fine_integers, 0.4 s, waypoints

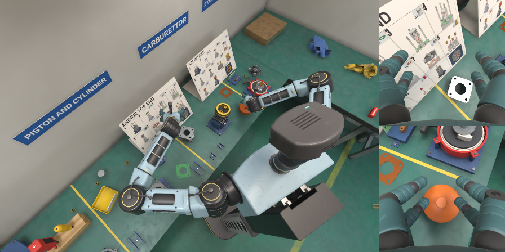R 472 -351 103, 45 -49 -75, -73 -68 0, 40, tips 19 -28 131, 19 28 131, -19 28 131, -19 -28 131. L 545 162 260, 66 -33 -67, -44 -90 1, 96, tips 18 56 131, 19 -56 131, -19 -55 132, -19 56 131. Base. Camera 56 337 1144, 38 -22 -90, -49 -87 0
47154,-35091,10273,24704,-10733,9420,3977,1895,-2817,13067,1857,2781,13130,-1857,2813,13116,-1857,-2817,13105,54469,16171,26046,26458,-6061,11678,9564,1815,5573,13131,1857,-5611,13129,-1857,-5532,13153,-1857,5600,13141,0,0,0

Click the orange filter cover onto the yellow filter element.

47170,-35104,10275,24708,-10741,9408,3978,1896,-2822,13063,1857,2791,13124,-1857,2822,13110,-1857,-2772,13097,54019,19456,25355,26522,-5851,11768,9606,1821,5591,13127,1857,-5646,13121,-1857,-5530,13119,-1857,5634,13133,0,-1,-1
